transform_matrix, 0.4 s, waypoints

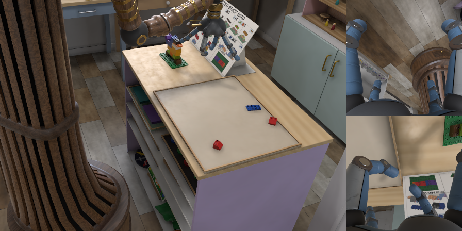R 631 -402 936, 0 0 -100, 100 -3 0, 41, tips 0 -30 163, 144 0 159, 0 30 162, -144 0 160. L 429 493 640, 0 0 -100, 85 -53 0, 195, tips 0 110 179, 110 0 179, 0 -110 179, -110 0 179. Base. Camera -848 -930 1787, 71 33 -62, 46 -89 5
right matrix: 0.034 0.999 0.000 0.631 0.999 -0.034 0.005 -0.402 0.005 0.000 -1.000 0.936; gripper: 0.041; thumb: 0.000 -0.030 0.163; index: 0.144 0.000 0.159; middle: 0.000 0.030 0.162; ring: -0.144 0.000 0.160
left matrix: 0.531 0.847 -0.001 0.429 0.847 -0.531 -0.001 0.493 -0.001 0.000 -1.000 0.640; gripper: 0.195; thumb: 0.000 0.110 0.179; index: 0.110 0.000 0.179; middle: 0.000 -0.110 0.179; ring: -0.110 0.000 0.179
base: 0.000 0.000 0.000

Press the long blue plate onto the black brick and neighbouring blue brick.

right matrix: -0.342 0.940 -0.003 0.579 0.940 0.342 -0.004 -0.537 -0.003 -0.005 -1.000 0.896; thumb: 0.000 -0.031 0.163; index: 0.146 0.000 0.157; ring: -0.147 0.000 0.157
left matrix: 0.531 0.847 -0.001 0.429 0.847 -0.531 0.001 0.493 0.000 -0.001 -1.000 0.640
